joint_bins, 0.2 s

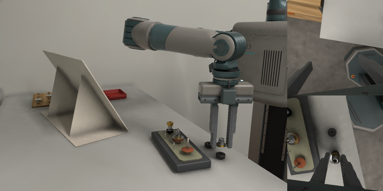R joints 99 4 -94 104 -83 85 -130, 479 99 48, 0 0 -100, -75 66 0, 31. L joints -16 129 24 122 124 -74 41, 446 372 197, 0 0 -100, 0 -100 0, 128. Torso joints 557. Base. Camera 1051 489 361, -60 -76 -26, -79 62 -1

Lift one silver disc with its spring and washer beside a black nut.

125 128 125 129 124 126 129 3 128 128 128 128 128 128 128 255 128 128 128 128
